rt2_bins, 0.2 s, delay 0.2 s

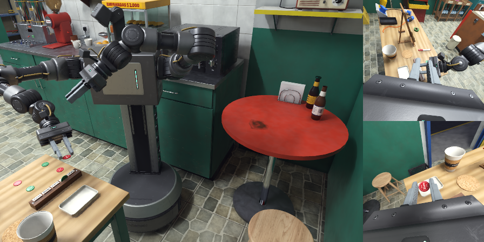R 602 -84 958, 64 63 -44, 72 -69 7, 28. L 562 -29 1160, 49 -69 -53, -81 -58 0, 17. Base. Camera 1258 393 1492, -86 -7 -51, -7 100 -2

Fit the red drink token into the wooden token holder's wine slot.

0 128 128 128 128 128 128 195 128 128 128 128 128 128 215 126 128 120
